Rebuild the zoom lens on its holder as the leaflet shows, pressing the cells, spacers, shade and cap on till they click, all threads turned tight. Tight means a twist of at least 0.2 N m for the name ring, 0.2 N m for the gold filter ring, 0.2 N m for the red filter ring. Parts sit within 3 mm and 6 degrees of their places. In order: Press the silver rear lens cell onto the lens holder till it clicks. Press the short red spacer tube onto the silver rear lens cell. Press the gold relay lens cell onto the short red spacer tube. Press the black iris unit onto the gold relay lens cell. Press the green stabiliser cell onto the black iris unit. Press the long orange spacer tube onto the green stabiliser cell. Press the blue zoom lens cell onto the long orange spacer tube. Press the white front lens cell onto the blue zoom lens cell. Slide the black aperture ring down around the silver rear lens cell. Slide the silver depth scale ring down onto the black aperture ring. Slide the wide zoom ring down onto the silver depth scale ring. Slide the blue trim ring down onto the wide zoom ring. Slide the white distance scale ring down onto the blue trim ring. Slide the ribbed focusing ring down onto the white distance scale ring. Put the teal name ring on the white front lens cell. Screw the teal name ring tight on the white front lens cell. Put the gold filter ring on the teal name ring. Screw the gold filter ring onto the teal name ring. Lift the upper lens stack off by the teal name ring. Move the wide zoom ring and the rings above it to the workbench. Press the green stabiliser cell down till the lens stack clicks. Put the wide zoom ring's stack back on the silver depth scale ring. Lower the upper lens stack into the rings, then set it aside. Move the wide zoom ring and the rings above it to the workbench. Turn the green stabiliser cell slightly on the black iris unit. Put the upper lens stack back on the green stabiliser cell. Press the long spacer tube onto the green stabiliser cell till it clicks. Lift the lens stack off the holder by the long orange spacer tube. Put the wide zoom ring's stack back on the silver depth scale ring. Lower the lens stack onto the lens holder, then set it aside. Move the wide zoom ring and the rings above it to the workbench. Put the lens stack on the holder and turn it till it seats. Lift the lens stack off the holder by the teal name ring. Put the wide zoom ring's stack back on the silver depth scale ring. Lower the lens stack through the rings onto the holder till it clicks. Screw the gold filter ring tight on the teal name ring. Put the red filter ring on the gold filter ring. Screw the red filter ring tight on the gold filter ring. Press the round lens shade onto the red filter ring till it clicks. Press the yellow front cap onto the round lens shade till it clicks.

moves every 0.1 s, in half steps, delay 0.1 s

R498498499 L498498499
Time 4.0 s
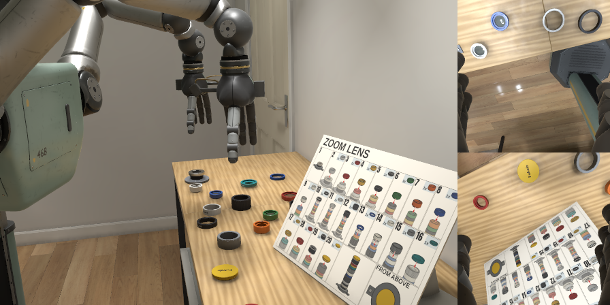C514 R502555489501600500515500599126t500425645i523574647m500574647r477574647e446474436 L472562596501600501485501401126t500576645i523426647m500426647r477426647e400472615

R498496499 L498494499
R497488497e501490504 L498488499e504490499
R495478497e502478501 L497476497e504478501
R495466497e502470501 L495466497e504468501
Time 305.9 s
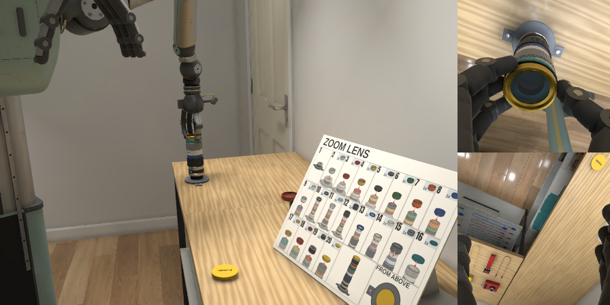C514 R446502438501600500577500564126t500425645i523574647m500574647r477574647e369423435 L464586663499600501540501408047t500530644i523476646m500465647r477472646e469455613

hold
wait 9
L498498500500508498500
L498498499500514498500
L498498499500518500500
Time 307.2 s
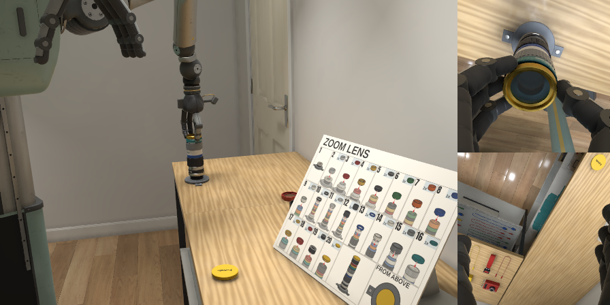C514 R446502438501600500577500564126t500425645i523574647m500574647r477574647e369423435 L464586663500600501536501407047t500530644i523476646m500465647r477472646e469455613

L498498499500518500500
L498498499500518500500
L498498499500516498500
L498498499500510498500
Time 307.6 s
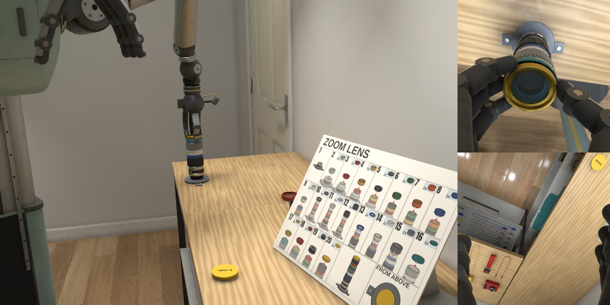C514 R446502438501600500577500564126t500425645i523574647m500574647r477574647e369423435 L464586663500600501525501403047t500530644i523476646m500465647r477472646e470455612

hold
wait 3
L496498501
L497498503498498500500
L497498503498492500500
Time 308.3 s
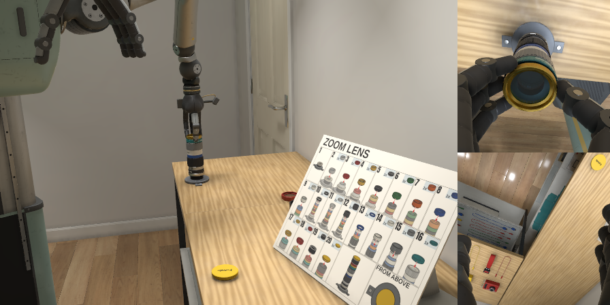C514 R446502438501600500577500564126t500425645i523574647m500574647r477574647e369423435 L464586663500600501521501402047t500530644i523476646m500465647r477472646e470456612

L497498503500486500500
L499498502500484500500
L498498500500482500500
L498498500500482500500
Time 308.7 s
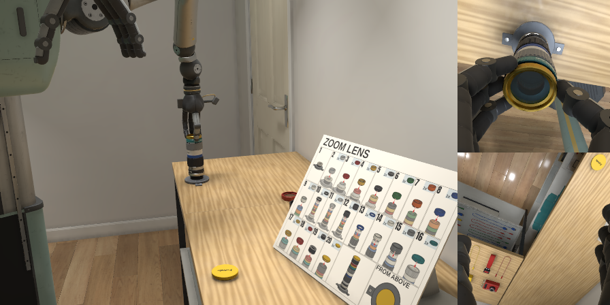C514 R446503438501600500577500564126t500425645i523574647m500574647r477574647e369423435 L464586663500600501529501404047t500530644i523476646m500465647r477472646e469456613

L498500500500484500500
L499500502500490498500
hold
hold
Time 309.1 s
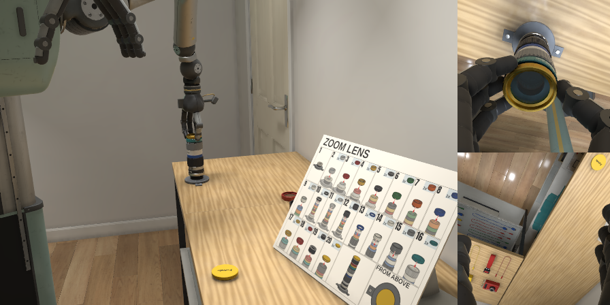C514 R446503438501600500577500564126t500425645i523574647m500574647r477574647e369423435 L464586663500600500540501408047t500530644i523476646m500465647r477472646e469455613

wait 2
L498500499
L495500497
L496500499500508500500
L496500501500514500500
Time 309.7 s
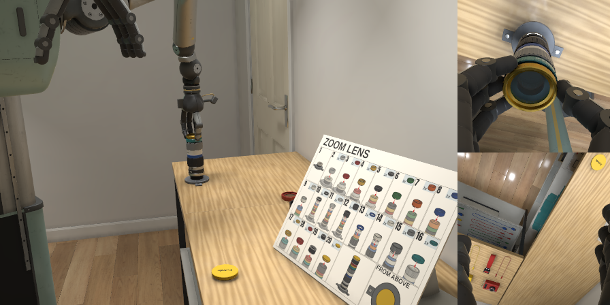C514 R446503438501600500577500564126t500425645i523574647m500574647r477574647e369423435 L464586663500600501539500408047t500530644i523476646m500465647r477472646e469455613

L496500501500516500500
L496500501500518500500
L496500501500518500500
L497500503500516500500
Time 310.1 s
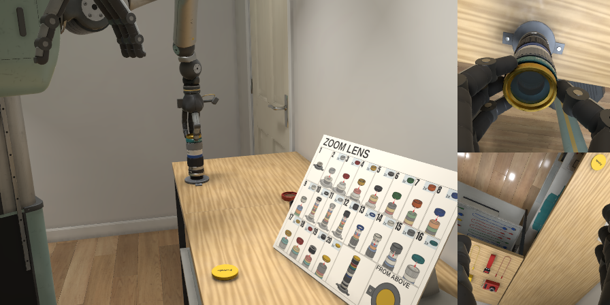C514 R446503438501600500577500564126t500425645i523574647m500574647r477574647e369423435 L464586663500600501527501404047t500530644i523476646m500465647r477472646e470456612

L497500503500510498500
hold
L496500501500500500500
hold
hold
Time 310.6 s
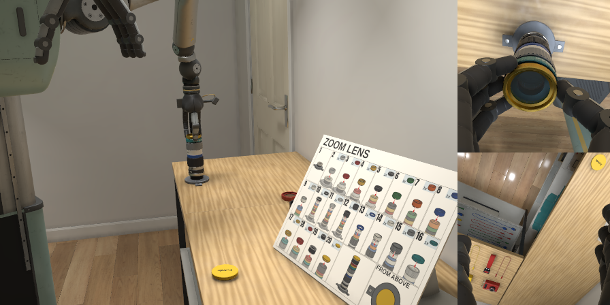C514 R446503438501600500577500564126t500425645i523574647m500574647r477574647e369423435 L464586663500600501521501402047t500530644i523476646m500465647r477472646e470456612

L498500500
hold
L498500499500492500500
L498500499500486500500e491494506
L498500499500482500500
L496500499500482500500
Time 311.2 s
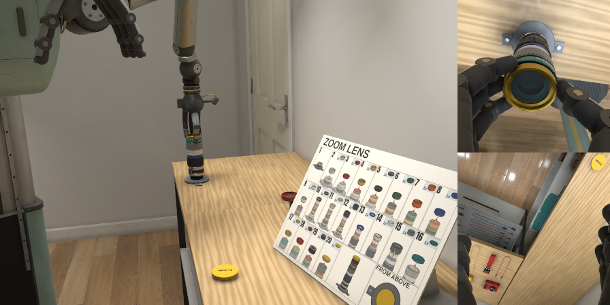C514 R446503438501600500577500564126t500425645i523574647m500574647r477574647e369423435 L464586663500600501526501403047t500530644i523476646m500465647r477472646e469455613

L496500499500482500500
L496500499500484498500
L496500499500490498500
hold
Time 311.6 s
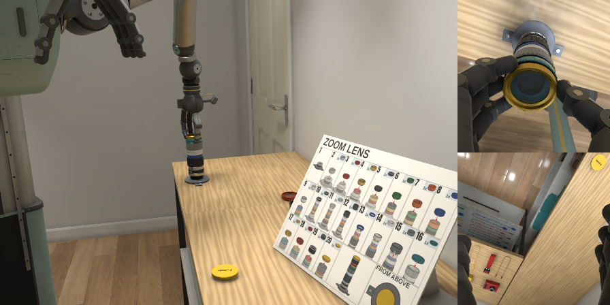C514 R446503438501600500577500564126t500425645i523574647m500574647r477574647e369423435 L464586663500600501538501408047t500530644i523476646m500465647r477472646e468454613

hold
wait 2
L498496500
L499492502
hold
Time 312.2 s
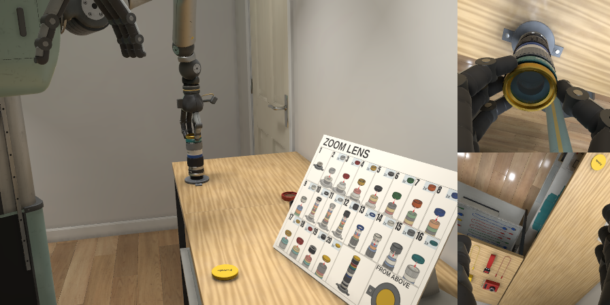C514 R446503438501600500577500564126t500425645i523574647m500574647r477574647e369423435 L464585663500600501540501408047t500530644i523476646m500465647r477472646e468454613

hold
hold
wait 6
L498496500500500498500
L498496500499500496500
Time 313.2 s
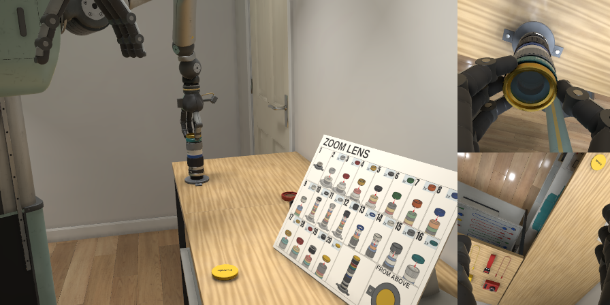C514 R446502438501600500577500564126t500425645i523574647m500574647r477574647e369423435 L464585663500600501540501408047t500530644i523476646m500465647r477472646e468454613

hold
hold
hold
hold
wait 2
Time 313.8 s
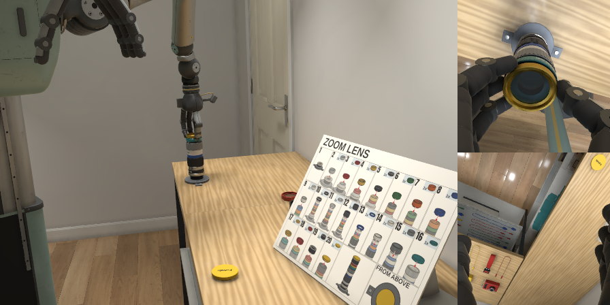C514 R446503438501600500577500564126t500425645i523574647m500574647r477574647e369423435 L464585663502600500540500408047t500529644i523476646m500465647r477472646e468454614

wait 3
L498498500502500501500
L496498501505500503500
hold
hold
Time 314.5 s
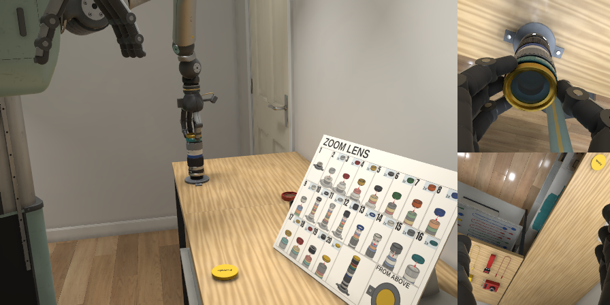C514 R446503438501600500577500564126t500425645i523574647m500574647r477574647e369423435 L464585663500600502540502408047t500530644i523476646m500465647r477472646e468454613

hold
hold
hold
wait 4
L496498501499500502500
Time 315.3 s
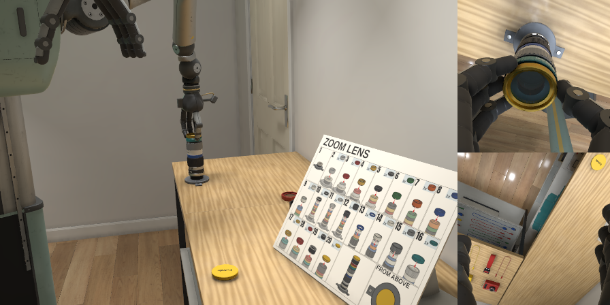C514 R446503438501600500577500564126t500425645i523574647m500574647r477574647e369423435 L464585663500600502540502408047t500530644i523476646m500465647r477472646e468454613

L496496501497500505500i500507498r500510497
hold
L496496501500500502500
hold
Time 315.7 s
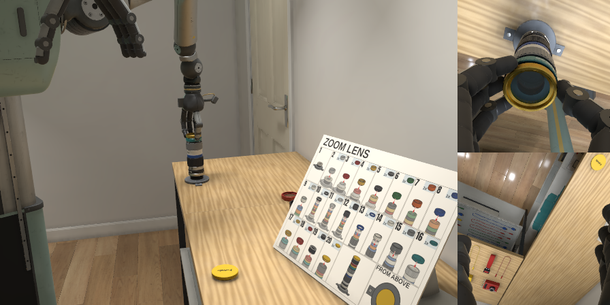C514 R446503438500600500577500564126t500425645i523574647m500574647r477574647e369423435 L464585663498600501540502408047t500530644i523476646m500465647r477473646e468454613

hold
hold
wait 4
L498498499498500499500
L498498499495500497500
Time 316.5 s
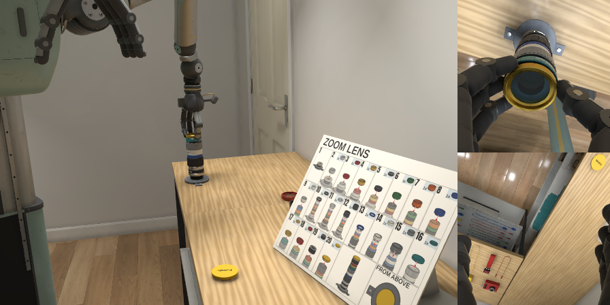C514 R446503438501600500577500564126t500425645i523574647m500574647r477574647e369423435 L464585663498600501540502408047t500530644i523476645m500465647r477473646e468454613

L498498499495500497500
hold
hold
hold
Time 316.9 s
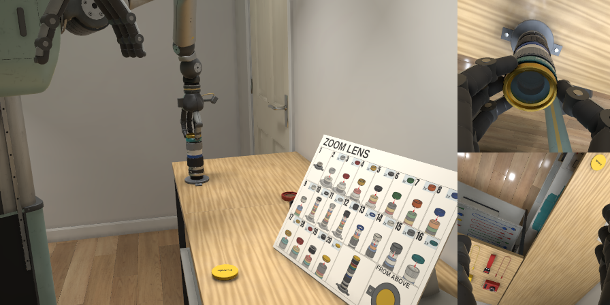C514 R446502438501600500577500564126t500425645i523574647m500574647r477574647e369423435 L464585663499600499540499408047t500530644i523476646m500465647r477473646e468455614

hold
hold
L496496499
hold
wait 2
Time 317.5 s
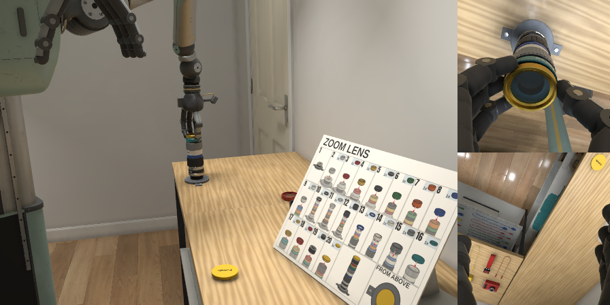C514 R446503438500600500577500564126t500425645i523574647m500574647r477574647e369423435 L464585663499600499540499408047t500530644i523476645m500465647r477473646e468455614

L500496500502500500500
L500496500504500499500
hold
hold
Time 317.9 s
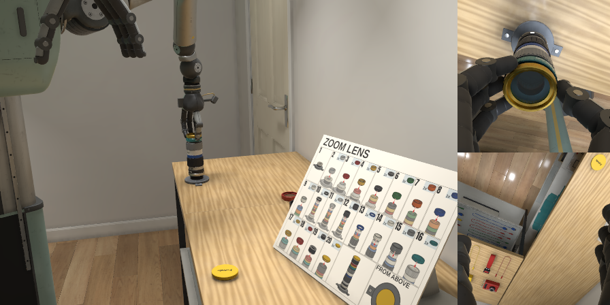C514 R446503438501600500577500564126t500425645i523574647m500574647r477574647e369423435 L464585663499600500540500408047t500530644i523476646m500465647r477473646e468454613

hold
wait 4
L498498500
L498500500
hold
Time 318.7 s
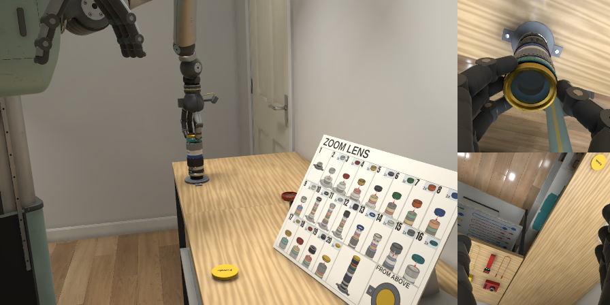C514 R446503438501600500577500564126t500425645i523574647m500574647r477574647e369423435 L464585663499600500540500408047t500530644i523476646m500465647r477473646e468454613

L498502499
hold
L498500499
hold
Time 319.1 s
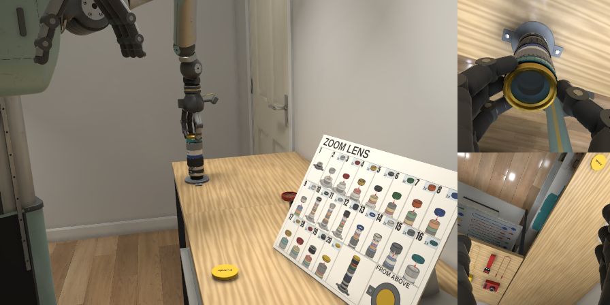C514 R446503438501600500577500564126t500425645i523574647m500574647r477574647e369423435 L464586663499600501540501408047t500530644i523476645m500465647r477473646e468455613

hold
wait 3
L498506499
L495510497
L497510497
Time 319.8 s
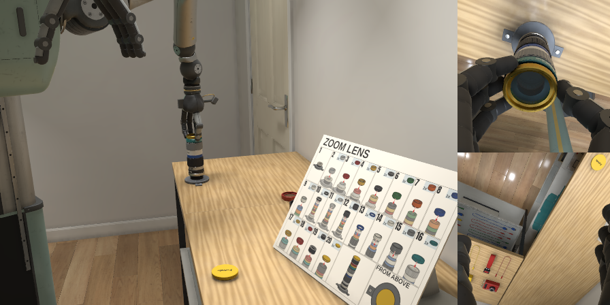C514 R446503438501600500577500564126t500425645i523574647m500574647r477574647e369423435 L464586663499600501540501408047t500530644i523476645m500465647r477473646e468455613

hold
hold
hold
hold
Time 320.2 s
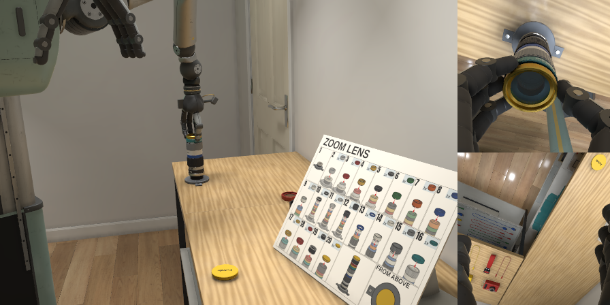C514 R446503438501600500577500564126t500425645i523574647m500574647r477574647e369423436 L464586663500600501540501408047t500530644i523476645m500465647r477473646e468455613

hold
L497512497
L497514497
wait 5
L497516495
hold
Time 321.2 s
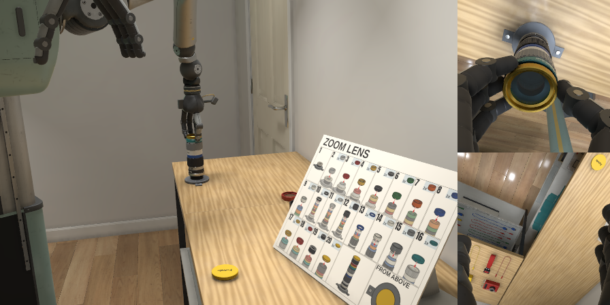C514 R446503438501600500577500564126t500425645i523574647m500574647r477574647e369423436 L464586663500600501540501408047t500530644i523476645m500465647r477473645e468455613

L497516497
L497516497
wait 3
L497518495
L497520495
hold
hold
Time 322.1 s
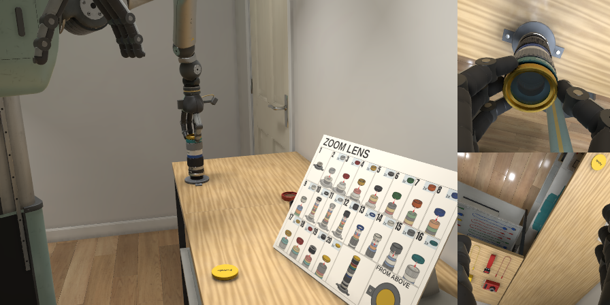C514 R446503437501600500577500564126t500425645i523574647m500574647r477574647e369423436 L464586663500600501540501408047t500530644i523476645m500465646r477473645e469456613

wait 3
L497512497
L500506498
L498500499
L498496500
L498492500
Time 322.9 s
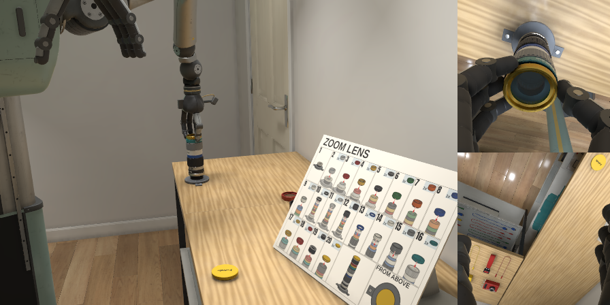C514 R446503438501600500577500564126t500425645i523574647m500574647r477574647e369423436 L464586663499600501540501408047t500530644i523476645m500465647r477473645e468455613

L498490500
hold
hold
hold
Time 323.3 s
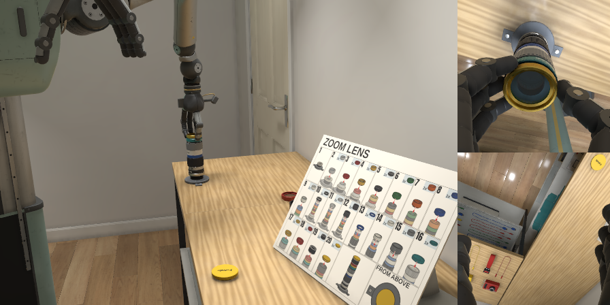C514 R446502438501600500577500564126t500425645i523574647m500574647r477574647e369423435 L464585663499600500540501408047t500530644i523476645m500465647r477473645e468454613

hold
hold
L498496500501500498500
L500496500499500496500
hold
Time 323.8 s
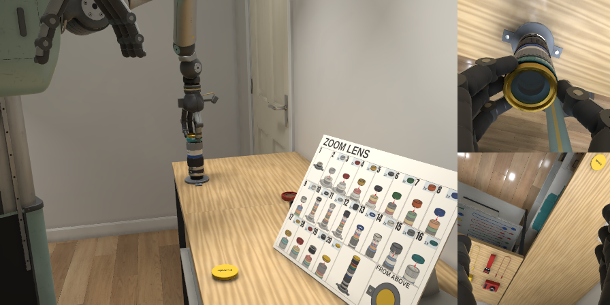C514 R446502438501600500577500564126t500425645i523574647m500574647r477574647e369423435 L465585663500600501540501408047t500530644i523476645m500465647r477473645e468454613

L498498499500500498500
hold
hold
hold
hold
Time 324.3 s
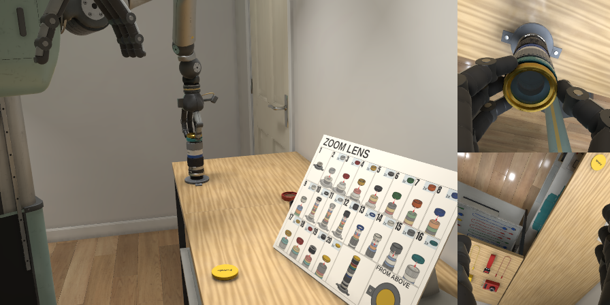C514 R446502438501600500577500564126t500425645i523574647m500574647r477574647e369423435 L465585663501600500540500408047t500530644i523476645m500465647r477473645e468454613

hold
L498498500500514498500
L498498500500530498500
L498498499500538498500
L498498499500536500500
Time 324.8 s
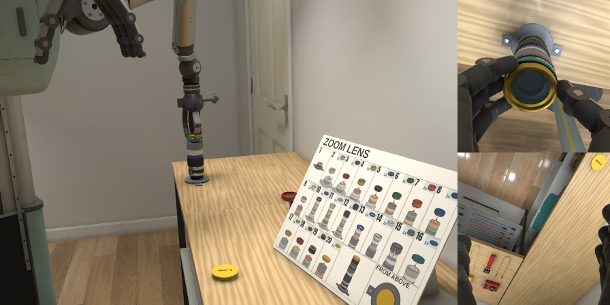C514 R446502438501600500577500564126t500425645i523574647m500574647r477574647e369423435 L465585663501600500526500403047t500530644i523476645m500465647r477473645e469455613

L498498499500534500500
L496498501500528498500
L496498501500504498500
L498498500500480498500
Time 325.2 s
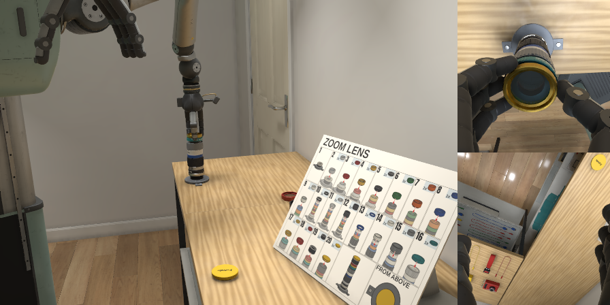C514 R446503438501600500577500564126t500425645i523574647m500574647r477574647e369423435 L464585663502600500504500400047t500530644i523476645m500465647r477473645e470456612

L498498500500468500500
L498498500500464500500
L498498500500464500500
L498498499500464500500
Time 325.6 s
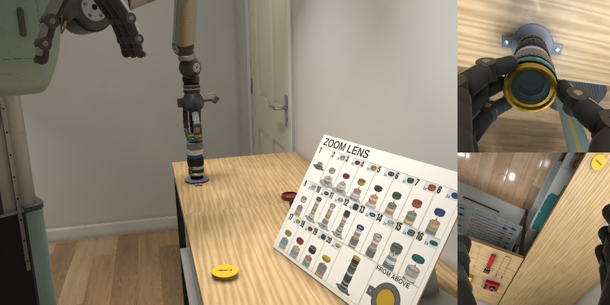C514 R446502438501600500577500564126t500425645i523574647m500574647r477574647e369423435 L465585663501600500528500404047t500530644i523476645m500465647r477473645e469455612

L498498499500464500500
L500498500500462498500e488492509
L500498500500462498500
L498498500500470500500
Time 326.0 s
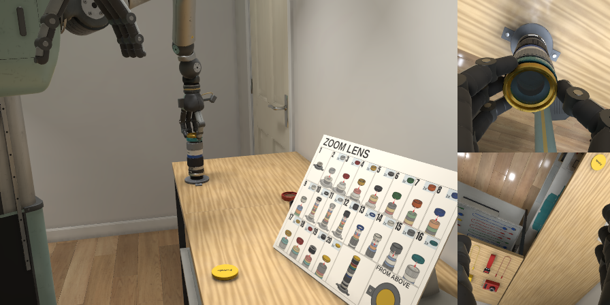C514 R446502438501600500577500564126t500425645i523574647m500574647r477574647e369422435 L465585663501600500551500414047t500530644i523476645m500465647r477472645e467454614

L498498499500496500500
L498498499500522498500
L498498499500534498500
L498498499500534500500
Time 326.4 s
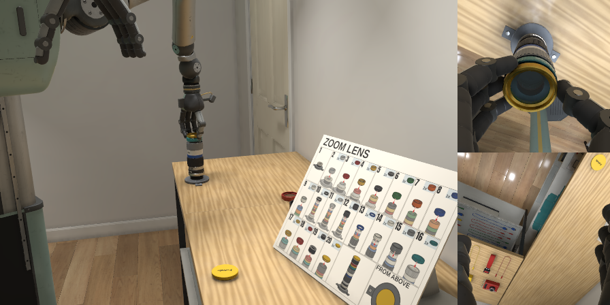C514 R446503438501600500577500564126t500425645i523574647m500574647r477574647e369422435 L465585663501600500552500414047t500530644i523476645m500465647r477473645e467453614

L498498499500522500500
hold
hold
hold
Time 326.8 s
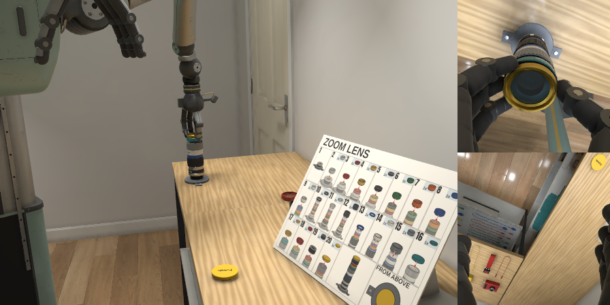C514 R446503438501600500577500564126t500425645i523574647m500574647r477574647e369422435 L465585663501600501540500408047t500530644i523476645m500465647r477473645e468454613

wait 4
L498498500500500502500
hold
hold
hold
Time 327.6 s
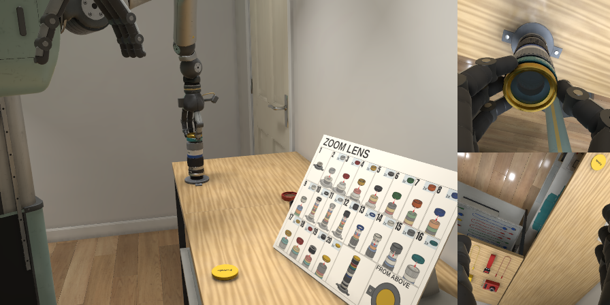C514 R446503438501600500577500564126t500425645i523574647m500574647r477574647e369422435 L465585663500600501540501408047t500530644i523476645m500465647r477473645e468454613

hold
hold
hold
hold
hold
hold
L496498501
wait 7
L496498501
hold
hold
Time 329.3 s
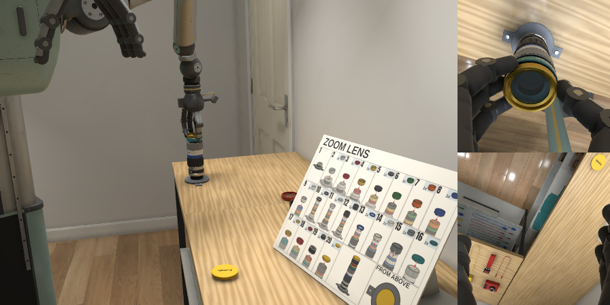C514 R446503438501600500577500564126t500425645i523574647m500574647r477574647e369422435 L465585663500600501540501408047t500530644i523476645m500465647r477473645e468454613

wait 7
L496496501
L494496501
hold
L496498499
